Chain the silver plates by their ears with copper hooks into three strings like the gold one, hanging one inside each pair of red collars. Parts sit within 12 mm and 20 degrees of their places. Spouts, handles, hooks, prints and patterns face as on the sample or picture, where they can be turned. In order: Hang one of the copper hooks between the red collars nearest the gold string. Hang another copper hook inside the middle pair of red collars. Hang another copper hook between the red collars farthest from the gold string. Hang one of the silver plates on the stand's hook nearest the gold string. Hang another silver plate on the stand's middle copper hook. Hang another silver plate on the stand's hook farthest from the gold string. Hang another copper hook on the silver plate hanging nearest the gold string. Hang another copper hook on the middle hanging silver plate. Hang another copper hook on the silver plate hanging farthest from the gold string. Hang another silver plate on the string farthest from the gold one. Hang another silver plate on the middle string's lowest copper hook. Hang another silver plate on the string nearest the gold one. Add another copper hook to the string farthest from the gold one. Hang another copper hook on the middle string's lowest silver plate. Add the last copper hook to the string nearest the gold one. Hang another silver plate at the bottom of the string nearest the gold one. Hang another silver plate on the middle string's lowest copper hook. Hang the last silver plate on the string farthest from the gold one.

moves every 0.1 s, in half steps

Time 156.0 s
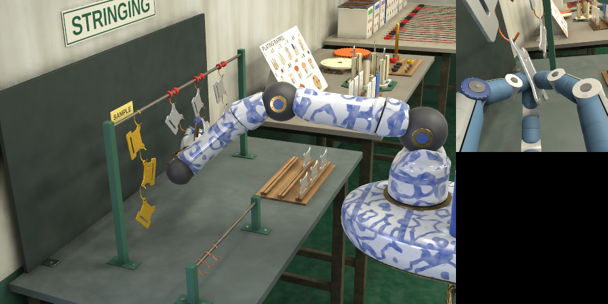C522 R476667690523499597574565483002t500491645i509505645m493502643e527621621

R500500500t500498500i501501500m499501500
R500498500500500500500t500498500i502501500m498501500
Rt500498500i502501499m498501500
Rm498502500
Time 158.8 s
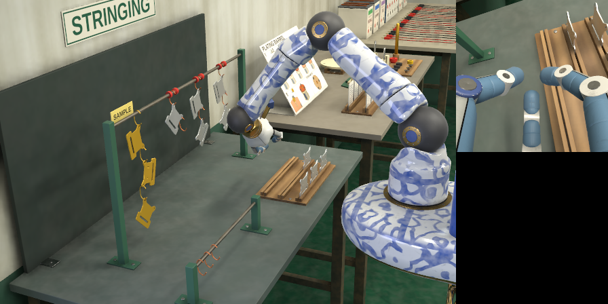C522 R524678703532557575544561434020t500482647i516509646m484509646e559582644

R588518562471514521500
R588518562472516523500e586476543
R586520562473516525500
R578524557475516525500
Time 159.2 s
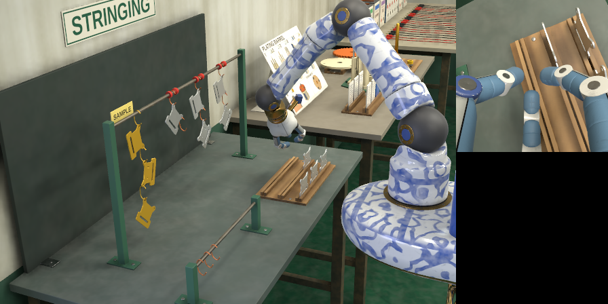C522 R542682716529576558527552419020t500482647i516509646m484509646e576577652

R566528548479514524500
R546538532487510517500
R523542517494504510500
R507530505
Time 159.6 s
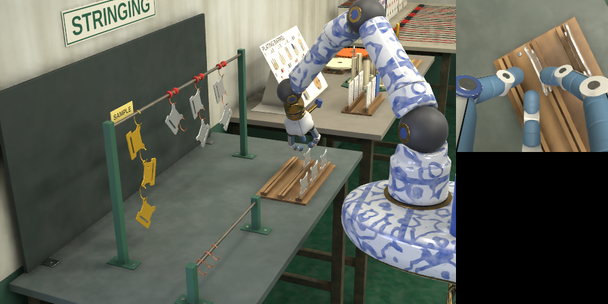C522 R552690723522585548515546412020t500482647i516509646m484509646e584579658

R503510501
R502502499500500500500
R500500500
hold
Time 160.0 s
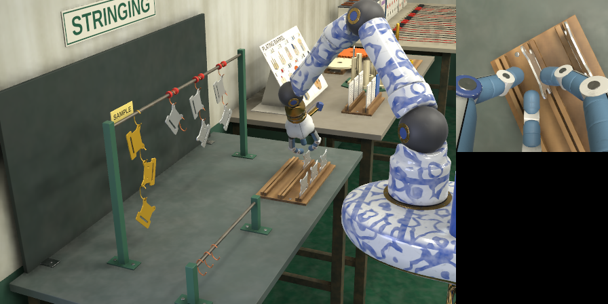C522 R553692723522585548515546412020t500482647i516509646m484509646e584580659

R500502500
R500516500500502500500
R499530498501504502500
R497534499
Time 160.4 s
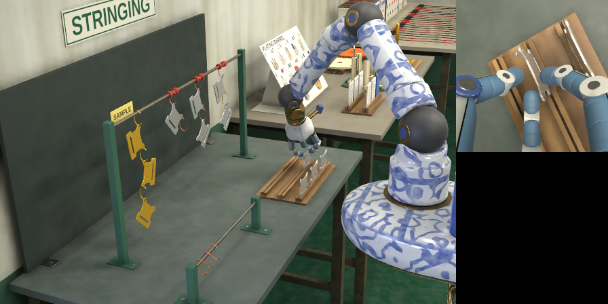C522 R553695723522585548513546412020t500482647i516509646m484509646e583582660

R499532498t500502500i499499500m501500500
R500526500t500504498i496498498m504498498
R500520500t500501500i499499500m501500500
R500510500t500503499i496498498m504498498
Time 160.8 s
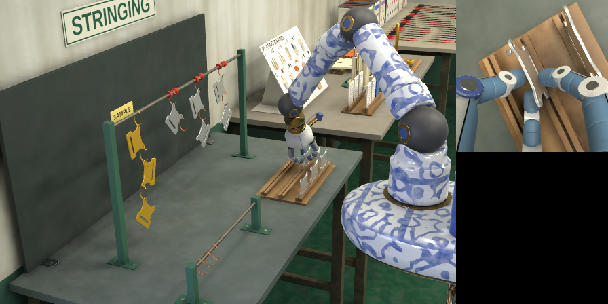C522 R552701723522585548513546412015t500484646i513508645m486508645e581585662

Rt500507497i491495496m508495496
Rt500499501i501500501m499500501
Rt500501500i499500500m501500500
Rt500504499i495497498m505498498
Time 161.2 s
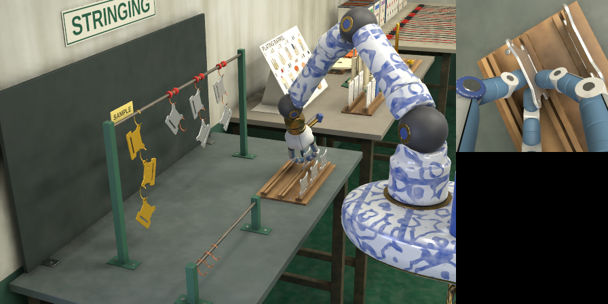C522 R553701723522585548513547412011t500486646i511506645m489506645e580585662

Rt500511494i487492492m513493492
Rt500510495i488493493m512493493
R500498500i489493493
R500488500
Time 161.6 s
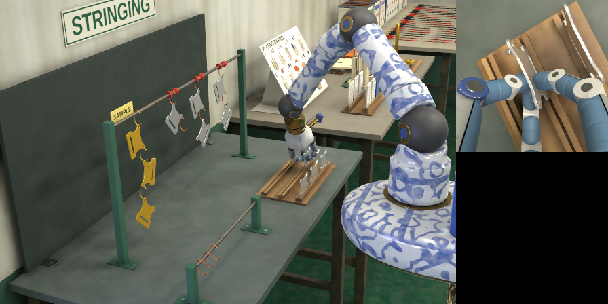C522 R553701723522585548513546412001t500491643i508505644m494502642e580585662

R500474500
R500456500e521476488
R500438500
R501420502
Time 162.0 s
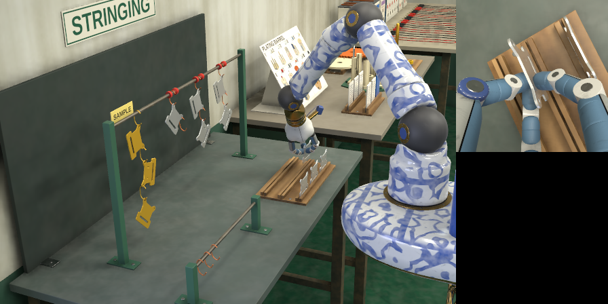C522 R553693723522585548513546412001t500491643i508505644m494502642e584580659

R500416500
R500444500
hold
hold
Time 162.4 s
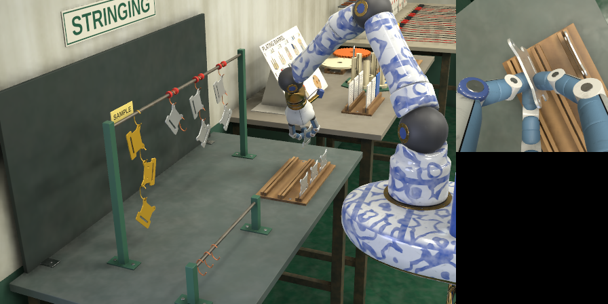C522 R553681723522585548513546412001t500491643i508505644m494502642e587574655

R500500500
R494498494502500496500
R466494473512502484500
R435488447525504472500
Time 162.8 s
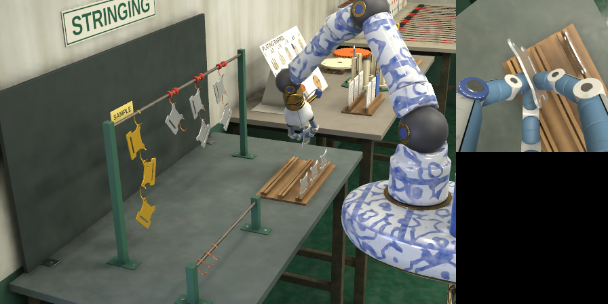C522 R551681721526582550514548414001t500491643i508505644m494502642e584575654

R418484432532504463500
R416484428530500460500e392546472
R416484428527494459500
R416484428525488458500
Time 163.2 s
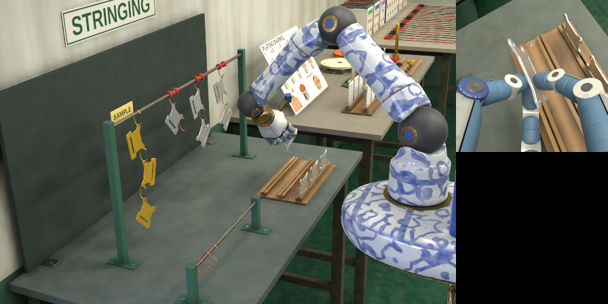C522 R534677707545561565529559425001t500491643i508505644m494502642e562583647

R416480426524482457500
R420478428521478456500
R422476427520474454500
R425476428518472455500
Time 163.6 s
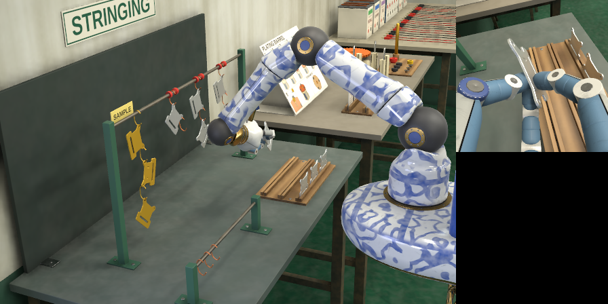C522 R517672692549535580557556440001t500491643i508505644m494502642e545593636

R425474425518470455500e447540443
R431472427517468453500e453530430
R432470426515470454500e456522406
R435466422515470454500e464514396
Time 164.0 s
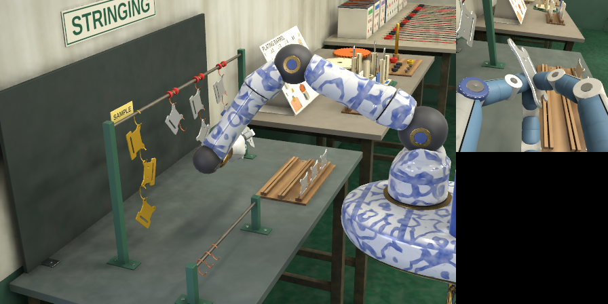C522 R502665677538511592584539461001t500491643i508505644m494502642e534599620

R437464421515474453500e472514394
R439462422515478453500e480516396
R441464425514482455500e486518402
R444466433511488459500e491522423
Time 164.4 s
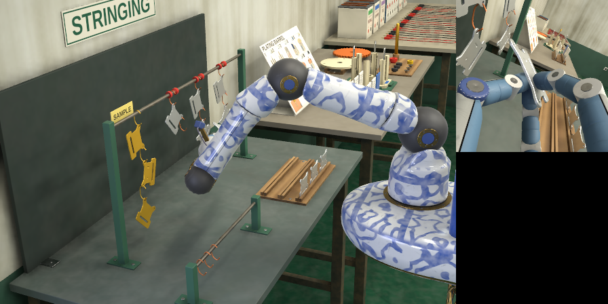C522 R489657661522491597597511479000t500492643i508505644m494502642e530602599

R443476461508492470500e490528455
R446488489504496482500
R451498512502498492500
R460506518
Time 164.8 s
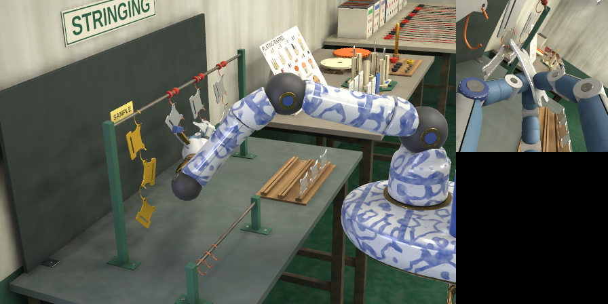C522 R478654656518485597598496482000t500492643i508505644m494502642e527609594

R477508513
hold
R501498502
hold
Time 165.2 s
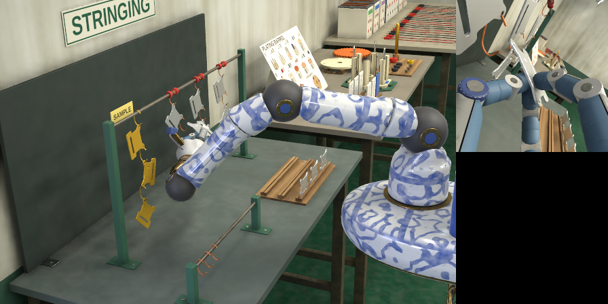C522 R475655658517484597598496482000t500492643i508505644m494502642e526612595

hold
hold
R498506504
R494512506
R492512507
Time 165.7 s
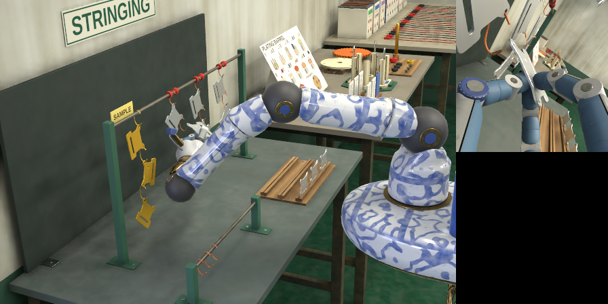C522 R474656659517484597598496482000t500492643i508505644m494502642e526613595

R495508503
R498504501
hold
hold
R498500501
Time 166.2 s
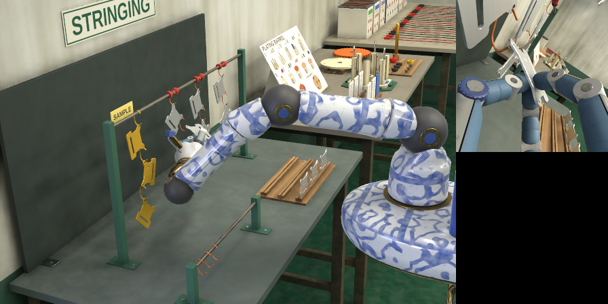C522 R473657659517484597598496482000t500492643i508505644m494502642e526615595

R498502501
R499504503
R499506503
R497504502
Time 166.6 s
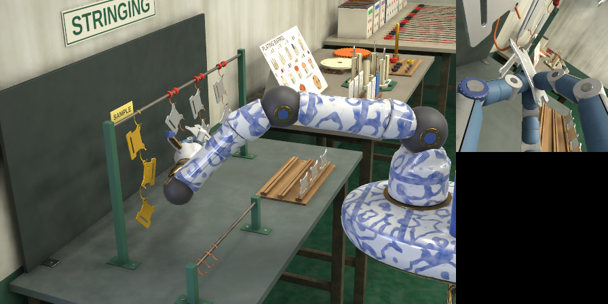C522 R473658659517484597598497482000t500492643i508505644m494502642e525616595

R497504502
R498504501
R498504501
hold
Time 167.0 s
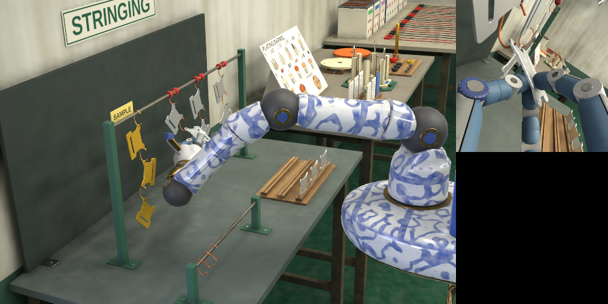C522 R472659660517484597598496482000t500492643i508505644m494502642e525618595

hold
hold
R494506501496496518500
R487514501494492538500
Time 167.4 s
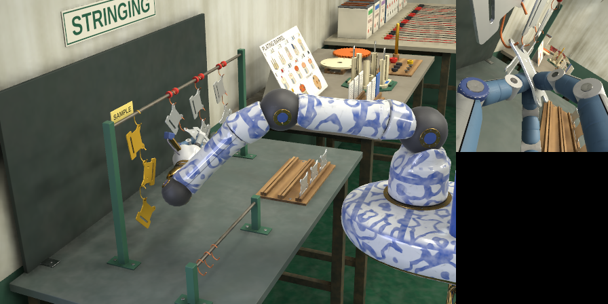C522 R471660660516487598599505484000t500492643i508505644m494502642e525618596

R481520499494490550500
R477520497493488552500
R473520492490486556500
R470516492491486558500
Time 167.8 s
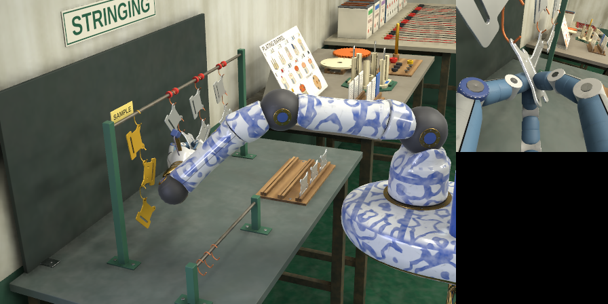C522 R466665659511498599591541491000t500492643i508505644m494502642e525618596

R471514489491488558500
R472512486491488558500
R478508485490488556500
R482504489493488548500t500505498i492495495m506498497e505478504
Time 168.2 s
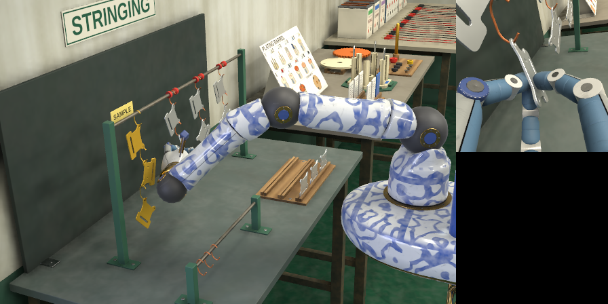C522 R460667656502506600568573494000t500492643i508505644m494502642e525616595

R490500494495492528500t500502499i497498498m502499499e503484505
R497500499497498511500t500499500i501500500m499500500
Rt500499500i501501500m499501500
R500500500500500500500t500499500
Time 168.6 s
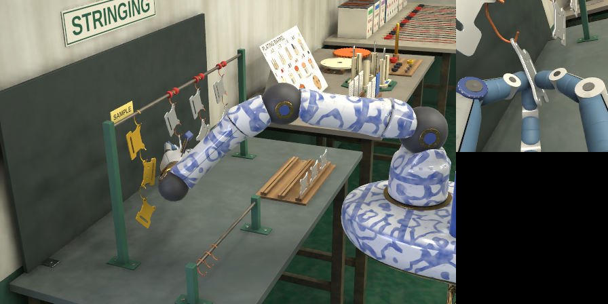C522 R459667656499508600561579494004t500490644i510506644m492502642e526614595

hold
hold
hold
Ri500499500
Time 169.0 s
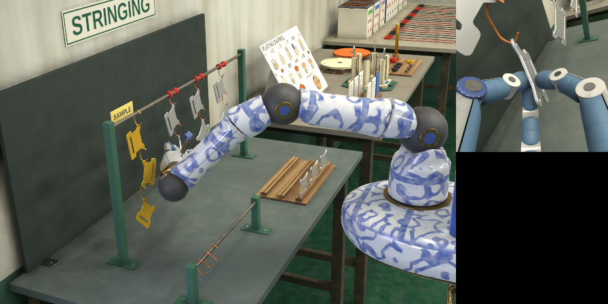C522 R459667656499508600561579494005t500490644i510507644m492502642e526614595

Ri500499499
hold
Ri499499499
R500504484
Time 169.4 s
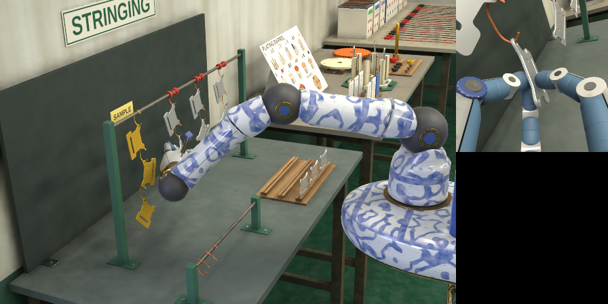C522 R459667656499508600561579494005t500490644i510506644m492502642e526614595

R500512463
R505512449i499499500
R513506446i499499500
R526498448497502502500m501500499
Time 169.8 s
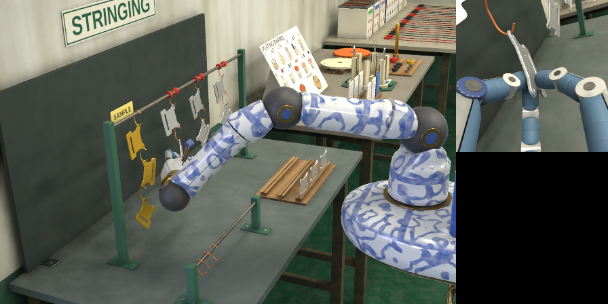C522 R461669646499508600561579494004t500489644i510506644m492502642e526615591

R536492450493502504500t500499499m500500499
R529494463481506511500t500493500i504502500m494504501
R517500477467508519500t500490502i507504502m492506504
R507508484455512526500i507505502m491506504
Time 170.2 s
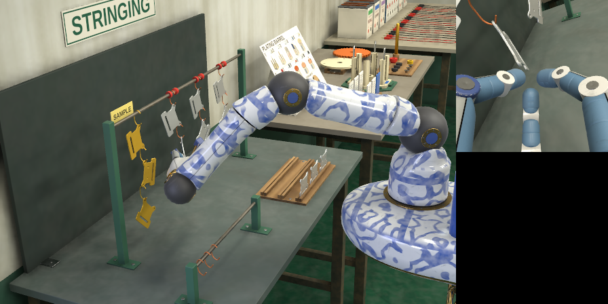C522 R466670638501525597553582479017t500482645i514508645m487506644e529606589

R508510482450512526500i505503502m494505503
R511510475449512527500t500498501i503502501m496503502
R517512470447512528500
R522510462447512528500e536434546
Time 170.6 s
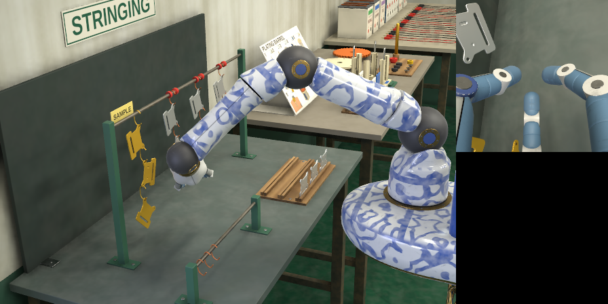C522 R469673632500558582534577446026t500479646i518510646m482510646e534593596

R525506456446514526500
R530504451447514523500
R533502449447516523500
R536502445447518523500
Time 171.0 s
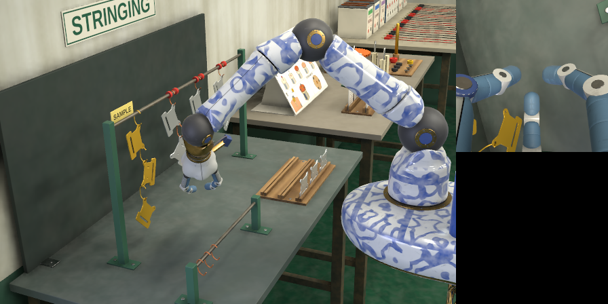C522 R475675621494583555514556418026t500479646i518510646m482510647e543580605

R536500443446520522500
R536498438445522520500
R536498438446524519500
R533496437446528519500
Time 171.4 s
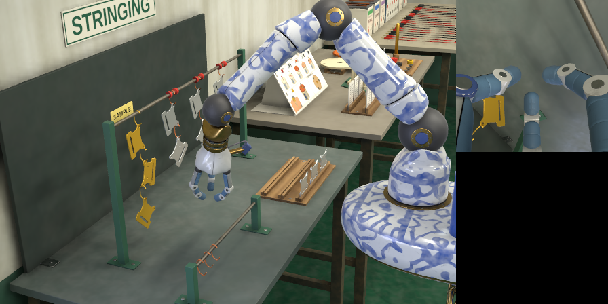C522 R482675607486596523494522403026t500479646i518510646m482510647e554570611

R533496437447530516500
R532496436446532515500
R532498436446536515500
R528498436448540514500
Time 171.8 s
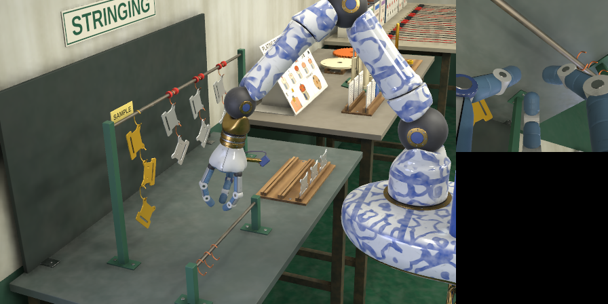C522 R488674593476597491469484406026t500479646i518510646m482510647e564564616

R526500437449542511500
R523504439451546512500
R522508442453552511500
R519512445458554510500
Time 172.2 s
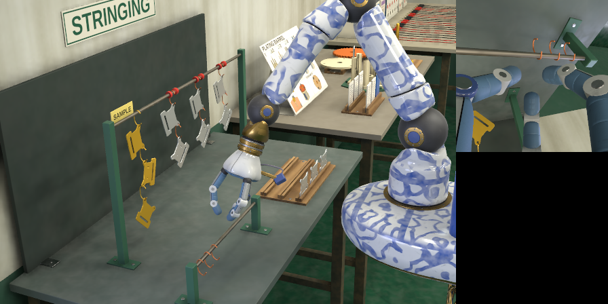C522 R492674579461587471444453432026t500479646i518510646m482510647e569562620

R517518449461558513500
R514522455467560514500
R512524461472560516500
R510526469480558518500
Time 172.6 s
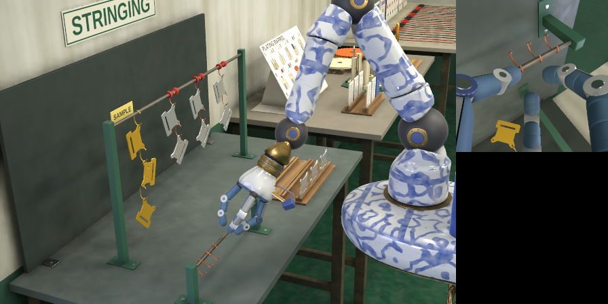C522 R494679570440576473429435473026t500479646i518510646m482510647e567562614

R510528473489556520500
R509530479495554524500
R508532482499552526500
R505532484503550530500
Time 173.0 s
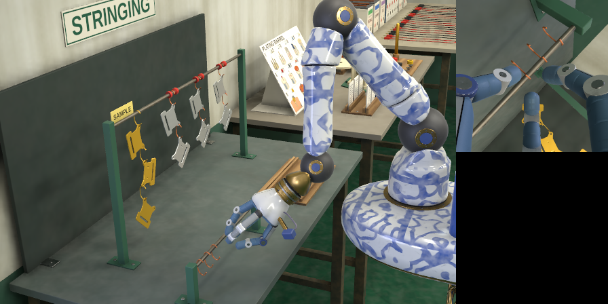C522 R495685567423563497437423503026t500479646i518510646m482510647e555568601

R504530482507548533500
R504530482510546534500
R504530479513542534500
R499530482514536533500
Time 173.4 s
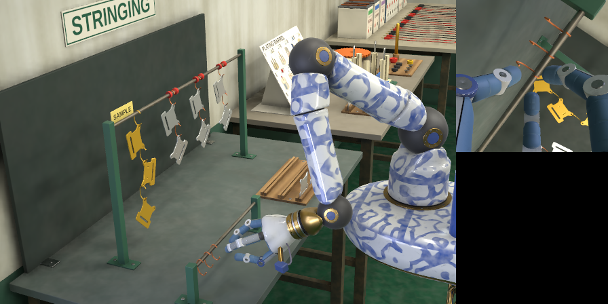C522 R496691564414543526459410514026t500479646i518510646m482510647e541586582

R493532488514530529500
R485536497509520520500
R477536504504510511500
R481526506
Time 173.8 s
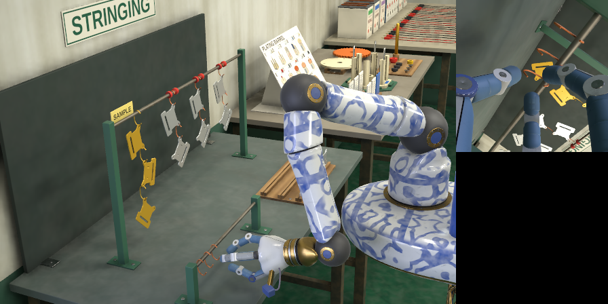C522 R492697564414531540472405513026t500479646i518510646m482510647e535602570

hold
R498502501500500500500
hold
hold
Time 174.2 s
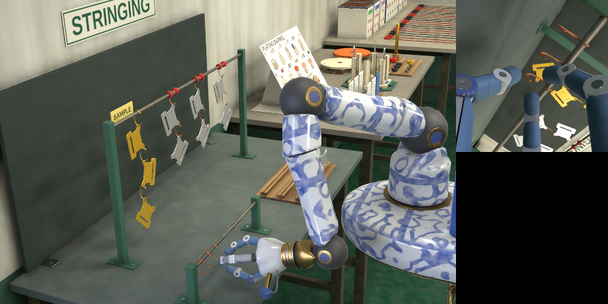C522 R492698565414531540472405513026t500479646i518510646m482510647e534604570

R494504510501500497500t500504500i497498500m504498500e494504513
R488510523504500495500
R484512525505498497500t500504500i496498500m505498500
R486510520505498497500t500504500i496498500m504498500
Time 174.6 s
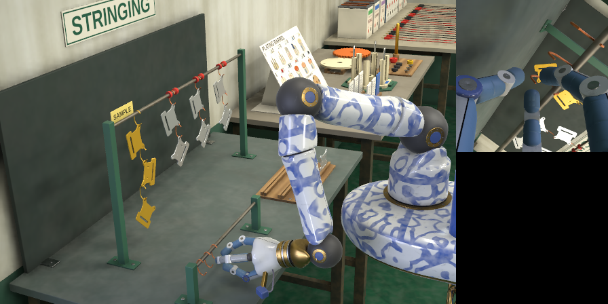C522 R489700569414531540470405510018t500483646i515509646m486508647e533605572

R486508512505498497500t500501500i499500500m502499499
R485506511505498497500t500502499i498499499m503498498
R488504507t500499500i500499500m501499500
R491504505t500502499i498499499m502499499
